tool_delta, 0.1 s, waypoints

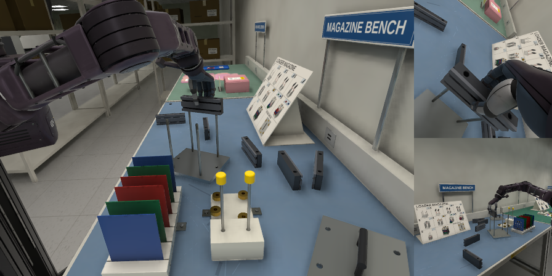R -35 212 718, 1 100 -2, 39 2 92, 18, tips 13 23 105, 18 54 105, 3 53 105, -11 52 102, -23 51 92. Base. Camera 415, -2 43 90, 100 6 0

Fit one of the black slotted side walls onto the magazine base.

R501500532500500500486t499507498i500496499m500498500r500498500l500500500 B500500500
